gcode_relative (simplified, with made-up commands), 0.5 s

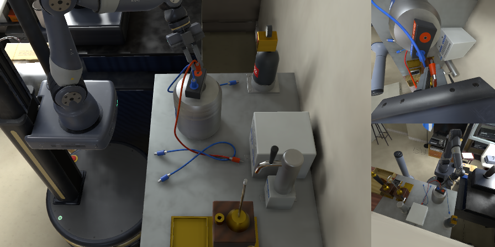R 492 53 1126, 37 -51 -77, 90 41 16, 16. Base. Camera 534 -818 2097, -6 55 -83, 100 4 -4

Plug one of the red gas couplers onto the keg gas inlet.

G91 G1 X-7.4 Y19.4 Z-21.7 A-6.2 B5.6 C3.1 S0.0
